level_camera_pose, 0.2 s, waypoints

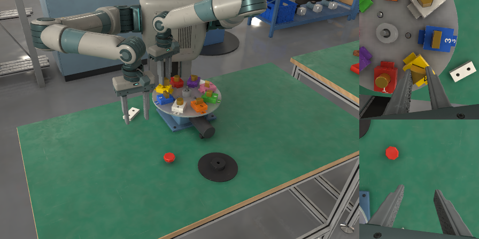R -136 698 908, 0 100 0, -92 0 -40, 59. L -49 730 1221, 1 100 1, -75 1 -67, 26. Base. Camera 1717, 1 61 79, 100 -2 0
R466675477500600500408500460059 L488683555501600501425501433026 B500500500

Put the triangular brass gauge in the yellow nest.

L488683555500600500426500433016
